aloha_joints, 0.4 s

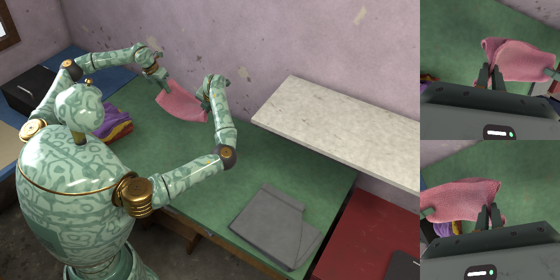R joints 102 30 -69 77 -124 104 12, 639 -126 228, 23 34 -91, 8 -94 -33, 8. L joints 117 27 -94 75 -99 85 22, 641 91 230, 23 -35 -91, -7 -94 34, 10. Torso joints 233. Base. Camera -351 -821 1296, 57 39 -72, 56 -83 0
[2.048, 0.473, -1.636, 1.313, -1.732, 1.484, 0.376, 0.09, 1.786, 0.521, -1.199, 1.351, -2.167, 1.822, 0.210, 0.07, 0.233, 0.000, 0.000, 0.000]

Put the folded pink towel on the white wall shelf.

[2.169, 0.466, -1.625, 1.319, -1.738, 1.570, 0.371, 0.05, 1.920, 0.510, -1.212, 1.357, -2.170, 1.901, 0.210, 0.05, 0.233, 0.000, 0.000, 0.000]
